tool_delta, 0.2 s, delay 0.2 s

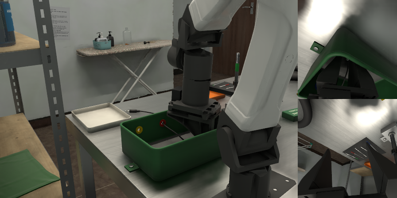R 461 194 984, -25 92 31, -17 27 -95, 75. L 124 296 554, -5 100 4, -53 0 -85, 16. Camera 313, -1 32 95, 100 3 0

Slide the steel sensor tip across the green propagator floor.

R500500500 L496498474501498500500
